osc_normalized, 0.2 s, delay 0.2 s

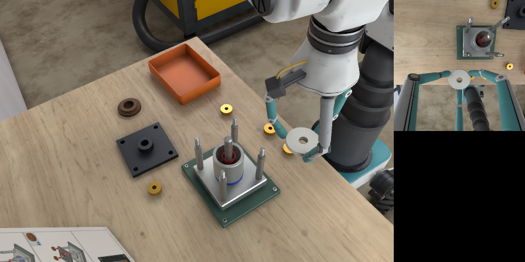R 461 161 132, 0 0 -100, -49 -87 0, 51, tips 0 -32 198, 28 16 199, -28 16 199. Camera 750 373 594, -26 -56 -79, -86 51 -8

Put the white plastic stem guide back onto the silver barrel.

[0.202, -0.128, 0.088, 0.000, 0.000, 0.000, 0.58, 0.000, 0.000, 0.000, 0.000, 0.000, 0.000, 0.000, 0.000, 0.000]
